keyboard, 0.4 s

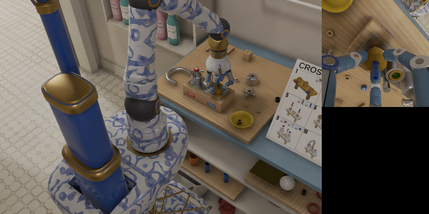R 119 944 1046, 0 100 0, -86 0 51, 28, tips 0 -21 145, 20 11 145, -19 11 146. Base. Camera 1799, -7 70 71, 99 10 0

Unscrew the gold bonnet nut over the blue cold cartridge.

> q1 x3 thumb 0 -29 16 index 34 19 25 middle -33 20 25
